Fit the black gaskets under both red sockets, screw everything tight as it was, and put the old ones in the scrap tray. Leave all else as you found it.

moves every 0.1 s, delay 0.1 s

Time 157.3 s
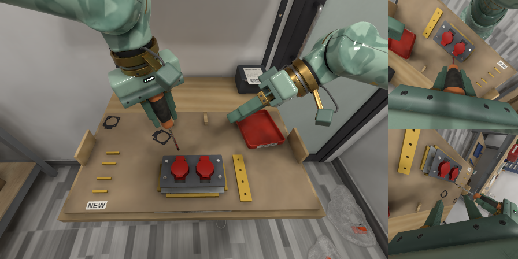C550 R516570323428569493460450423049e614541286 L484569318525597501412523459029e405498290 E500550

R474486516534469494500e472491527 L516505519506513474500
R477487515531472495500 L516505519507513474500
R481489512525477496500 L515505518508513476500
R487493508518484497500 L513505515509512479500
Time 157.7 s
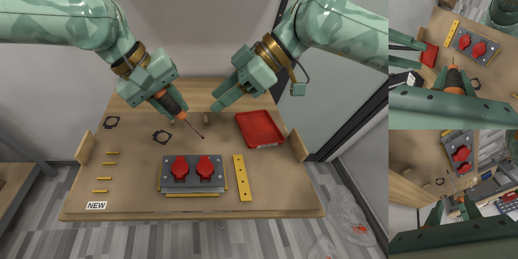C550 R506565329435576497495492400049e603538296 L491571326558581501420557480029e394517293 E500550

R493496504510492499500 L510505511510511484500
R498498501 L506504507510509490500
R500499500501500500500 L503502503506506495500
hold
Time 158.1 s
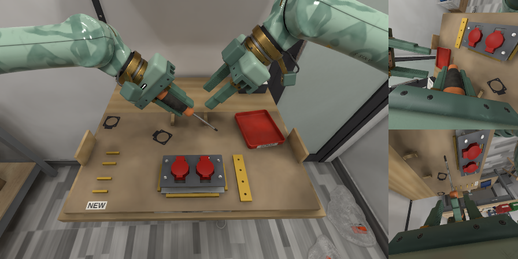C549 R504564331436577499503501400049e601538297 L493572330571570502430571498029e391528293 E500550

hold
hold
R493509499
R486518500499500500497
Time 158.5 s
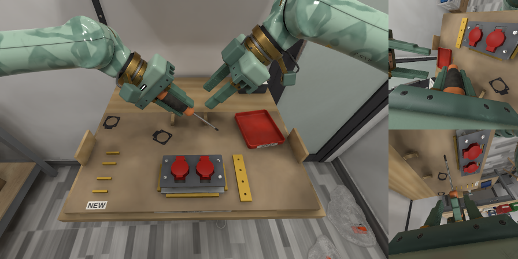C549 R504564331437577499502501400049e601538297 L493572330571570502430571498029e391529293 E500550

R482523500
R481523500
R482521499
R485517499 L500499499501500500500
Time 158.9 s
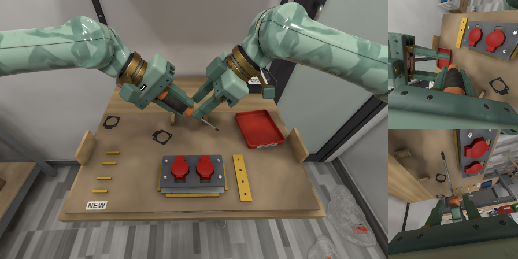C549 R495575331437577498503500400046e594544300 L493572330571570502430571498029e391529293 E500550

R491510499
hold
hold
R501500500501500501460
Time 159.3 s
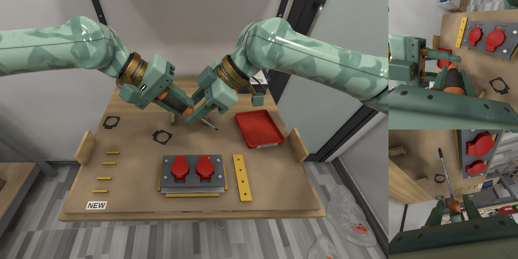C549 R493577331437577498503500400046e593545301 L493572330571570503430571499029e391529293 E500550

R500500500501500500460
R500500499500500500463
hold
L501500499
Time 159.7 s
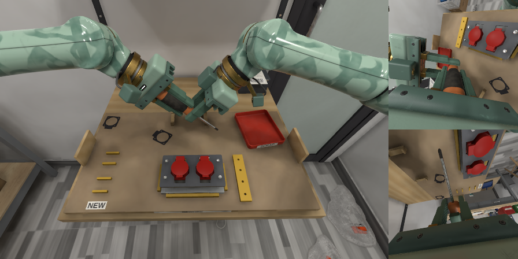C549 R493578331436577499503500400026e593546301 L493572330571570503430571498029e391529293 E500550

hold
R500499500
hold
hold
L500500499500500500517
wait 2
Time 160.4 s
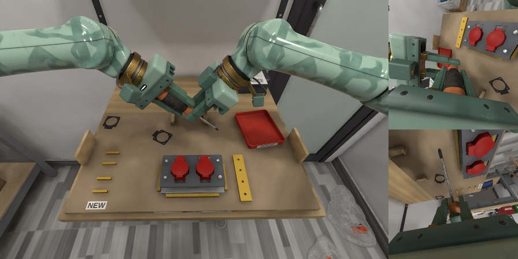C549 R493578331436577499503501400026e593546301 L493572330571570503430571498046e391529293 E500550

hold
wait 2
L496495499500500500503
L487486499
L476475499500500500504
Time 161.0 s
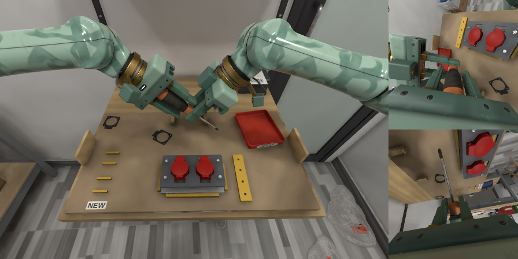C550 R493577331436577499503501400026e593546301 L493572329571570502430571498049e390528292 E500550

L467467498
R500504505501501496500 L466468496501505502508
R499511516502501490500 L471477491504512505500
R499518529503502483500 L482494485509523510511
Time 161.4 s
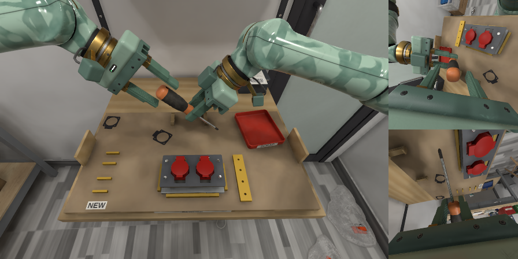C549 R493578332438578499502501400026e592545302 L481560329571571501429571500061e383525286 E500550

R499525539504503477500 L495514479514535515500e513494511
R499528546506503473500 L505527475517543518511e524494520
R499529549507503471500 L508531474518545520500e528494522
R499528545506503473500 L506531474518545520511e531496522
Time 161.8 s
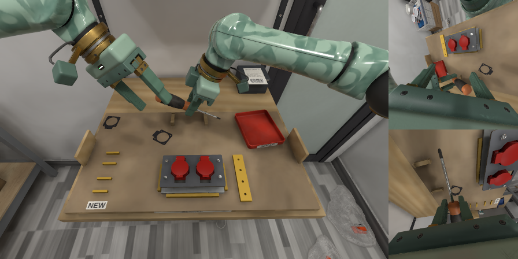C549 R493588347464593505500505400026e575539308 L477564321553584487428552546083e387523289 E500550

R499527537506503477500 L505530476518545520500e533496521
R500526525505502484500 L508530478517543519510e535496520
R501528514503501491500 L513531479517542518500
R501528506 L521532484514534514500
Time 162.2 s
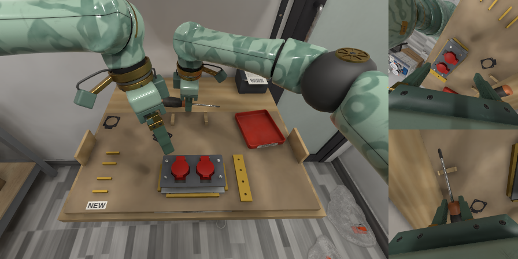C550 R492600362497599512500512401026e550540309 L480577311517598489465517592104e401521298 E500550

R500528501 L531533490509521509500
R500523500 L534530496504509504500
R500515500 L530523499
R499510499 L520514499500500500503
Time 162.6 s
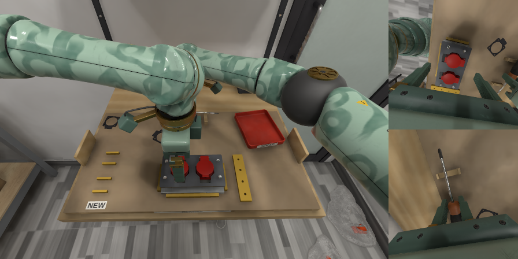C550 R492612364500599513500513401026e545546308 L491591306500600500498500600104e420525306 E500550

R499508499 L509506499
R500505499
hold
hold
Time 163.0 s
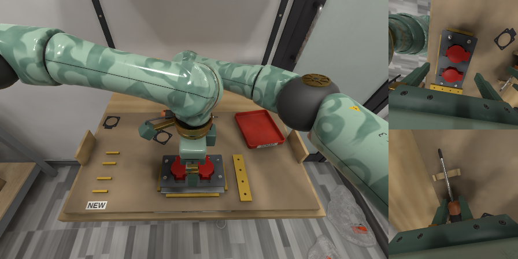C549 R492615364500599513500513401026e544548308 L497595306499600500499500600107e425527307 E500550

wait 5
R500499499
hold
hold
R500499499500500500518 L500510499
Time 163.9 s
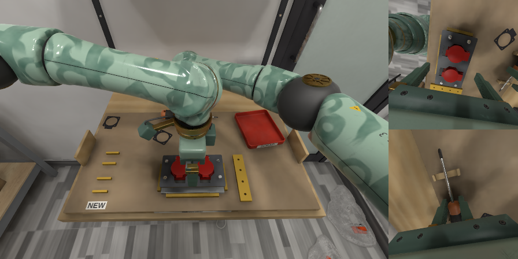C549 R492615364499599513500513401026e544548308 L496595306500600500498500600107e425527307 E500550

L500520499
L500523499501499500500
R500498500500500500503 L500520500
R500490498 L500519499
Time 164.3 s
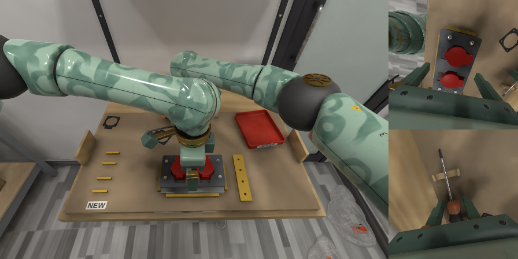C550 R492615364499599513500513401047e544548308 L496604306500600500497500600107e426533308 E500550

R500480497500500500506 L500517499
R501471496 L500510499
R500466495500500500503e508477503 L500503499500500500479
R500469495
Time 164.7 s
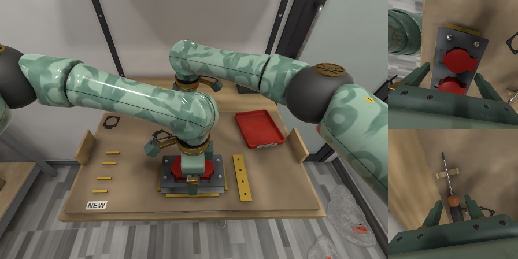C550 R492606363499599513500513401056e547544308 L496609306500600500497500600107e426536308 E500550

R500476496
R501487497
R501495499
L500499500500501500492
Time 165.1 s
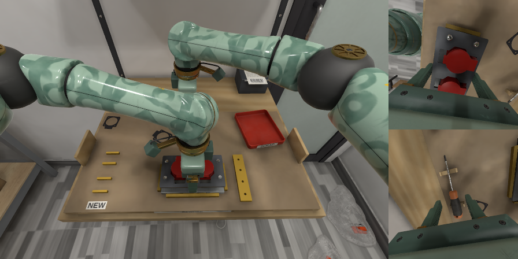C549 R492598361499599513500513401056e549538309 L496609306500600500497500600091e426537308 E500550

hold
hold
hold
L500494499
L500489499
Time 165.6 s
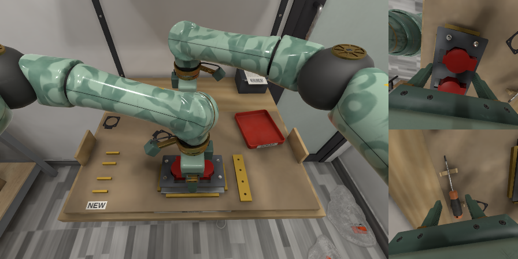C549 R492598362499599513500513401056e549538309 L496608306500600500498500600091e426537308 E500550

L500487499
L500487500
L500484500
L500482500
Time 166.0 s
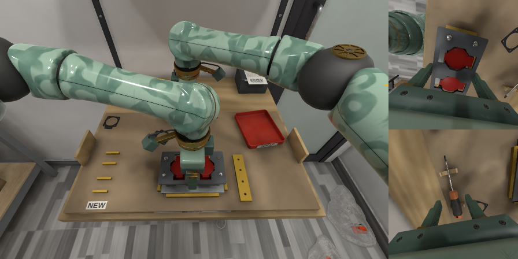C549 R492598362499599513500513401056e549538309 L496603306500600500498500600091e426533308 E500550

L500487499
hold
hold
hold
L488499501500491500500
